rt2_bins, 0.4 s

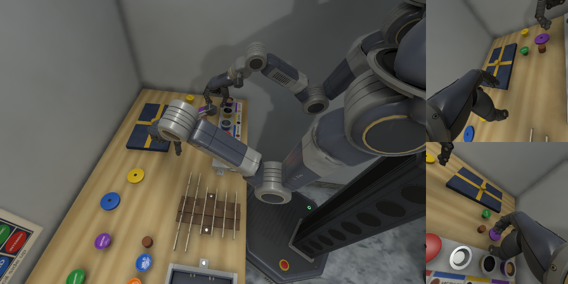R 505 21 98, 1 0 -100, 94 34 1, 33, tips 15 23 124, 24 71 126, 7 71 126, -9 40 66, -21 39 60. L 485 286 109, 1 -1 -100, -95 31 -2, 65, tips 15 -7 125, 24 -86 126, 6 -87 126, -10 -40 66, -21 -39 59. Base. Camera 162 528 595, 36 -53 -77, -80 -60 4

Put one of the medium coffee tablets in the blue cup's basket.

0 151 156 118 128 128 128 166 128 128 128 128 128 128 128 128 128 128 128 128 128 128 128 137 176 128 127 128 123 84 128 128 128 128 128 128 128 128 128 128 128 128 128 128 128 128 128 128
